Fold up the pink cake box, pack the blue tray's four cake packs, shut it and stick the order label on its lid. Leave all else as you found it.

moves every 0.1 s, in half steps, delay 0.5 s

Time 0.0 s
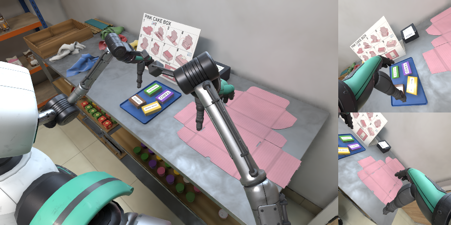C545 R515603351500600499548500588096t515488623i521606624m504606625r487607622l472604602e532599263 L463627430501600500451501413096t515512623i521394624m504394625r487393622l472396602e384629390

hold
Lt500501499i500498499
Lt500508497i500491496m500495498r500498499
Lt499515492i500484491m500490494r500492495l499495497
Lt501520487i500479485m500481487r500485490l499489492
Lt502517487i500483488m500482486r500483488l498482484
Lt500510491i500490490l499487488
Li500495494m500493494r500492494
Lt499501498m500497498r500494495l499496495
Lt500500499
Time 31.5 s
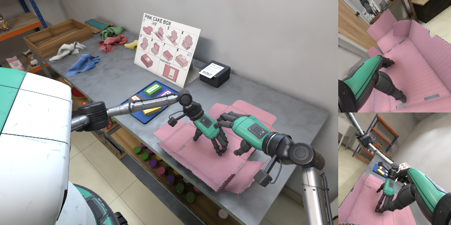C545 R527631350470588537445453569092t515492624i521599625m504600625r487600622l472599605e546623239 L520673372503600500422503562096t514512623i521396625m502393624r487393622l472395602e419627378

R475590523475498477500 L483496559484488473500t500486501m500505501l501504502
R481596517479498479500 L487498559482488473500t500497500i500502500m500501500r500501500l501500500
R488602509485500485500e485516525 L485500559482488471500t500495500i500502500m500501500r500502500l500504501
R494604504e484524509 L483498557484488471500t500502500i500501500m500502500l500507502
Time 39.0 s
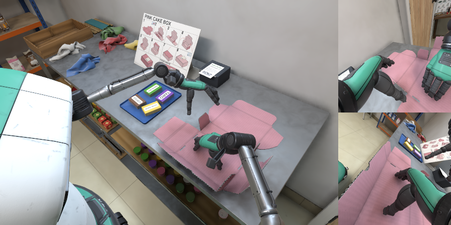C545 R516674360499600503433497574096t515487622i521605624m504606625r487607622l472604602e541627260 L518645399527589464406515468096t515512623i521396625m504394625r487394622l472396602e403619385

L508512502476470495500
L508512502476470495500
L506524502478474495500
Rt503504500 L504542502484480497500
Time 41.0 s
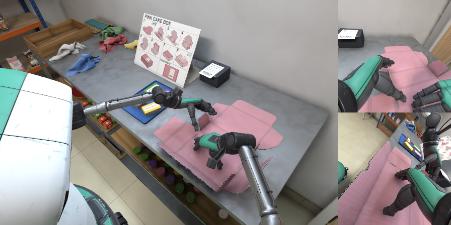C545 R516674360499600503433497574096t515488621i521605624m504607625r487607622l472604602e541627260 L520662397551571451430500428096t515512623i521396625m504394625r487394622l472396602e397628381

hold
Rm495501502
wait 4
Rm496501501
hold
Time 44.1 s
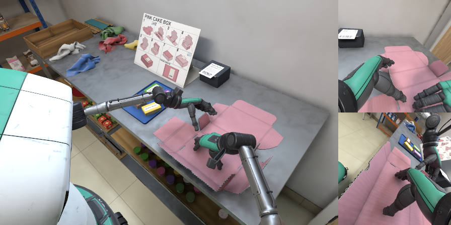C545 R516674360499600503433497574096t515487621i521605624m504607625r487607622l472604602e541627260 L519663395551571451431500428096t515512623i521396625m504394625r487394622l472396602e394628380

L472480466t500500499i501495498m499499499r501499499l499498499e460482502
L468486460t500506496i501492495m499495495r502497497l500494496e458484498
L467492456t500506497i500492495m499493494r502496496l501495496
L465500454t500512493i500489492m498492491r504495495l500491492
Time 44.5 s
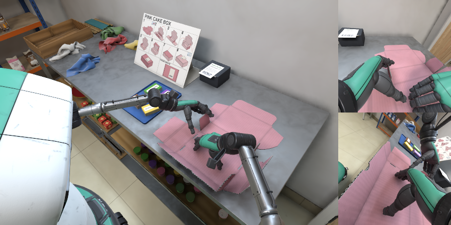C545 R516674360499600503433497574096t515487621i521605624m504607625r487607622l472604602e541627260 L515659391551571451431500428096t515515622i521396625m504390624r487389620l472395601e389626380

L463506452t500505496i500495496m497496495r504498497l499494495
L465512452t498508495i500492495m497494494r504496494l499494495
L470514458t500505496i500494495m500496497r500495496l498492492
L472520468m501498499r499497498
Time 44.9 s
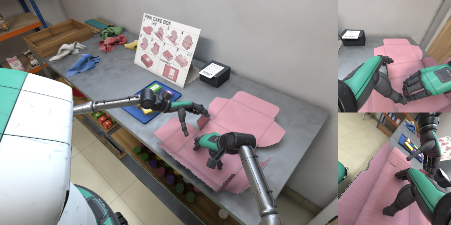C545 R516674360499600503433497574096t515487621i521605624m504606625r487607622l472604602e541627260 L508655383551571452431501428096t515520618i521386620m506380618r485379614l472389598e381623380

L474524473t501502497m501500501
L481530479502500498500
L489534483506500496500r499500500
L495532490506500494500
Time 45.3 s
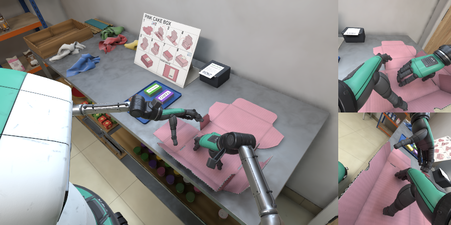C545 R516674360499600503433497574096t515487621i521605624m504607625r487607622l472604602e541627260 L501656374551571451431501428096t514529613i521378614m503374611r489375608l472383592e373622378

Rt504505502 L500524498506500494500t500498502i500501501m500503502r500502502l501502502
L504512506t500499501i500499500m500501500
L507504510500500500500t500495503i500502501m500501500r500505504l501503504
L509500514498500502500t499490506i500505503m500502501
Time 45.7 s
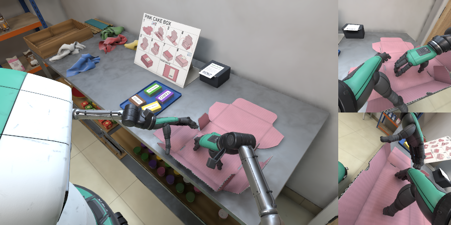C545 R516674360499600503433497574096t515487621i521605624m504607625r487607622l472604602e541627260 L496662368553571453431503428096t515533609i521374610m504373611r488373608l470378587e369622376

L509498514496500502500r500503503l500501501
Rt504505501 L509498514t499493504i500502501
Rm497501502 L509500514498500502500t498499501i500498499m500499500
L509500514498500502500t498499501i500499499m500500501r500502501l500501501
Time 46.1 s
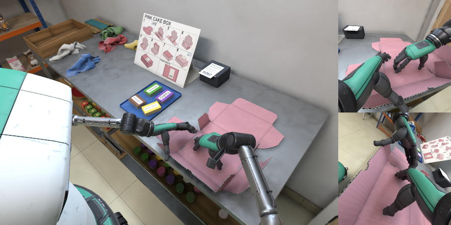C545 R516674360499600503433497574096t515487622i521605624m504606625r487607622l472604602e541627260 L496664367555570455431507428096t516533610i521374611m504375612r488375609l471381590e368624374

L509500514498500502500m500500501
Rm497501501 L507500512t498498501i500501501m500501501l500501501
Lt499497502i500502502m500502501r500502501l500502502
Lt499496502m500503501r500502502l500503502
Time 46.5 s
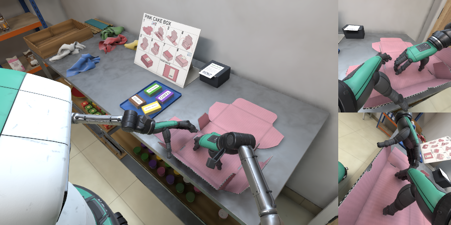C545 R516674360499600503433497574096t515487622i521605624m504606625r487607622l472604602e541627260 L497662368554570453431505428096t517527613i521379613m504377613r488378613l471382592e369623375

Li500502502m500503502r500503502l500502502
Li500502501l500501501
Lt498497502l500501501
Lt498496502i500502501m500501501r500501501
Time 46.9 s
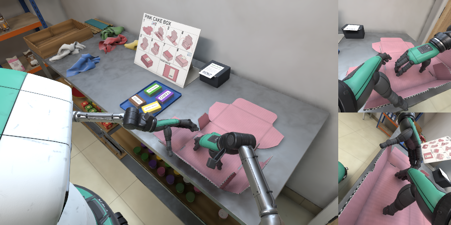C545 R516674360499600503433497574096t515488622i521605624m504607625r487607622l472604602e541627260 L498662370553571453431503428096t516527614i521379613m504377614r488380614l471384593e370623376

Lm500501501l500501501
Lt499496502i500502502m500502501r500501501l500501501
Lt499495502i500502502m500502501r500502501l500502501
Lt499493503i500503502m500503501l500502501
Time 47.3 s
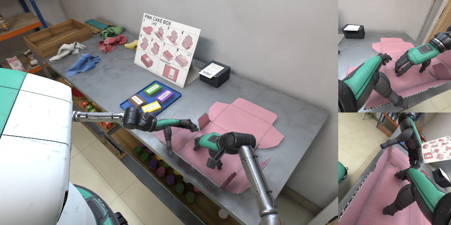C545 R516674360499600503433497574096t515488622i521605624m504607625r487607622l472604602e541627260 L498662370553570453431503428096t517524616i521381615m504380616r488383616l471386595e370623376

Lt499492503i500504502m500503502r500502501l500502501
Lt499492503i500504502m500503502r500502501l500501501
Lt499492503i500504502m500503502
Lt499492503i500504502m500503501r500502501l500502501
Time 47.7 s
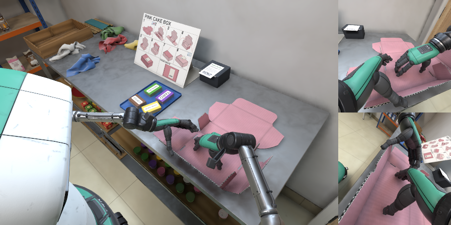C545 R516674360499600503433497574096t515488622i521605624m504607625r487607622l472604602e541627260 L498662370553571453431503428096t517522617i521383617m504382617r488384617l472388597e370623376

Lt499508497i500496499m500499500r500497498l500497498
Lt499512496
Lt499513495
Rm496500501 Lt500504498m500499500
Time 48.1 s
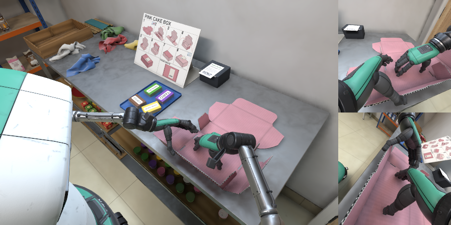C545 R516674360499600503433497574096t515488622i521605624m504607625r487607622l472604602e541627260 L498662370553571453431503428096t516515620i521387619m504385619r488387618l472390598e370623376

Lt500499500
Lt500497501
Lt502498501
Lt500499500
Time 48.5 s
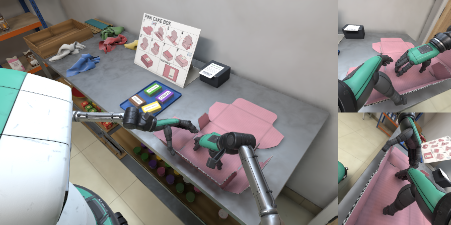C545 R516674360499600503433497574096t515488622i521605624m504607625r487607622l472604602e541627260 L498662370553571453431504428096t515522618i521385619m504385620r488384616l472387596e370623376

hold
Lt499499500
hold
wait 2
Lt502500501
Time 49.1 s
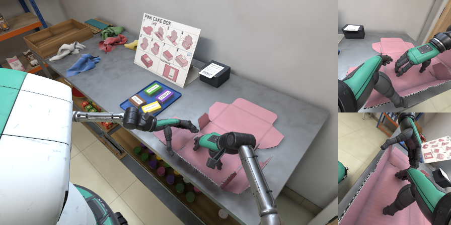C545 R516674360499600503433497574096t515487622i521605624m504607625r487607622l472604602e541627260 L498662370553570453431504428096t516522617i521384618m504384620r488384616l472387596e370623376

hold
Lt500499501
Lt499499500
hold
Lt499499500
Lt498499500
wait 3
Lt499500500
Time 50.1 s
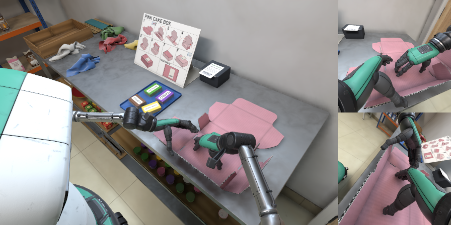C545 R516674360499600503433497574096t515487622i521605624m504606625r487607622l472604602e541627260 L498662370553570453431504428096t515522617i521384618m504384620r488384616l472387596e370623376

hold
hold
Rm497500502 Lt499500500
hold
hold
hold
hold
Rm496500502
hold
hold
hold
hold
Rm496500501
hold
hold
Lt500501500
hold
hold
Lt500499500
hold
hold
hold
Rm497501501
hold
hold
hold
hold
Rm496500501
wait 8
Lt500500501
hold
hold
hold
Lt501498500
hold
hold
Lt500499500
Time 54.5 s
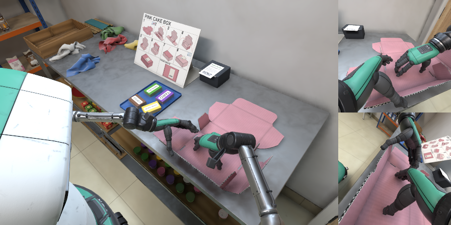C545 R516674360499600503433497574096t515487622i521605624m504607625r487607622l472604602e541627260 L498662370553571453431504428096t516522618i521384618m504384620r488384616l472387596e370623376

Lt499499500
hold
Lt499500500
hold
hold
hold
Lt499501500
hold
hold
Rm496500502
hold
Lt500499500
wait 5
Lt501500500
hold
hold
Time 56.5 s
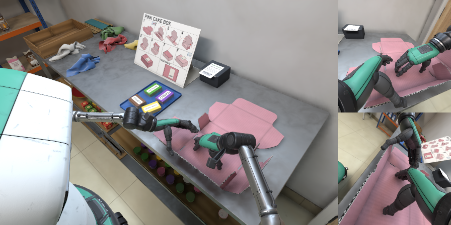C545 R516674360499600503433497574096t515487622i521605624m504606625r487607622l472604602e541627260 L498662370553570453431504428096t517523617i521384618m504384620r488384616l472387596e370623376

hold
Lt501500500
hold
hold
Rm497500501 Lt501501500
hold
hold
Lt498499500
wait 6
Rm496500502 L496460500496500502500
L496424502494500504500t499501500i500504502m500502502r500502502l500503502
L520428529i500506504m500505503r500504503l500505504
L549464559m500505503r500505503e549500523
L569486584i500506503m500506503r500506503l500505503
L575494592i500505503m500505503r500506503l500505503
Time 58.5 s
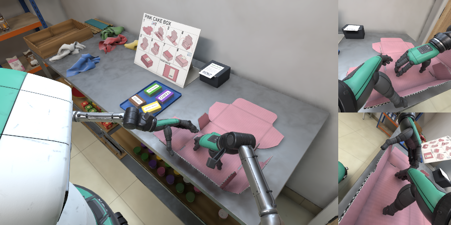C545 R516674360499600503433497574096t515487622i521605624m504606625r487607622l472604602e541627260 L497659369553570452431503428096t515522617i521384618m504384620r488384616l472387596e370622376

Rm497500501 L576496594t500497501i500503501m500499500
L571500590t500491503i500504502m500500499l500501501
L556522571t500494503i500501500m500502501
L537548546t500496503
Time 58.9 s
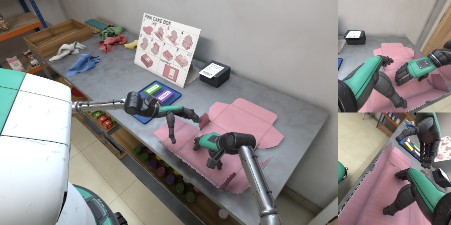C545 R516674360499600503433497574096t515487622i521605624m504606625r487607622l472604602e541627260 L507649381551570451431501428096t515523617i521392623m504390624r488390620l472394601e378620381

L515574523t500498502
L502584508t500496502i500499500
L492566494t501494502i500502501m500502501
L485536487t500499501i500500501m500501500
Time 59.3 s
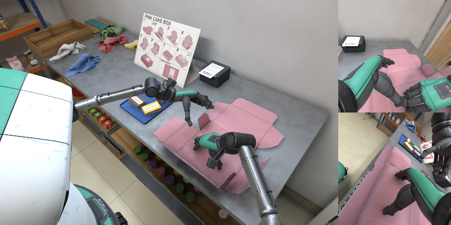C545 R516674360499600503433497574096t516487622i521605624m504606625r487607622l472604602e541627260 L520650395551570451430500428096t515516620i521396625m504392624r488393622l472395602e394623383

L485514487t500497501i500501500m500501500
L487504489t500501500i500499499m500499499
L489498491
L490492493t500501500m500499500
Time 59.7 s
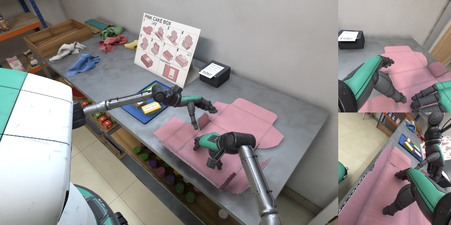C545 R516674360499600503433497574096t516487622i521605624m504606625r487607622l472604602e541627260 L520662396551570451430500428096t515513622i521394624m504394626r488393622l472395602e396628380

L491486490i500495498r500503501e484486505
L489482489
Li500496499r501505501
L498498500r501504501
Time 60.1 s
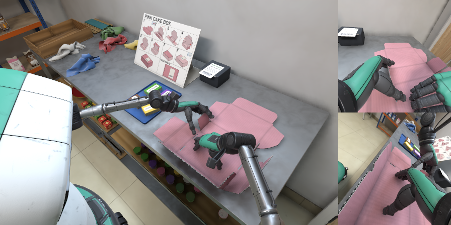C545 R516674360499600503433497574096t516487622i521605624m504606625r487607622l472604602e541627260 L517663393552571452431501428096t515512623i521398625m504394625r488391621l472395602e392628380

L502502502m499502500r501504501
Rm496500502 Lm499503500r502504501
Lr502505502
Lm499503500
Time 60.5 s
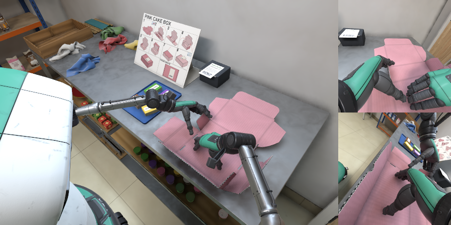C545 R516674360499600503433497574096t516487622i521605624m504606625r487607622l472604602e541627260 L514660391552571451431501428096t515512623i521397625m505392625r486391621l472395602e389626380

Lm499504501
Lr503505501
Lr503506501
hold
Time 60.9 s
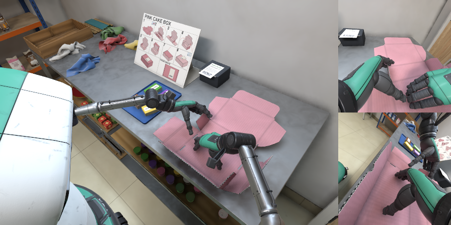C545 R516674360499600503433497574096t516487622i521605624m504606625r487607622l472604602e541627260 L514660391552571451431501428096t515512623i521394624m504392625r486392621l472395602e389626381

hold
hold
hold
Lm498503500r503506502
Rm496501501
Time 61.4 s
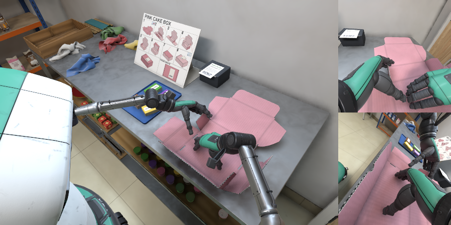C545 R516674360499600503433497574096t516487622i521605624m504606625r487607622l472604602e541627260 L514660391552571452431501428096t515512623i521394624m504394625r487393622l472395602e389626381

hold
Lm498503500
hold
Lr504506501
hold
Rm495501501
hold
Lm498503501
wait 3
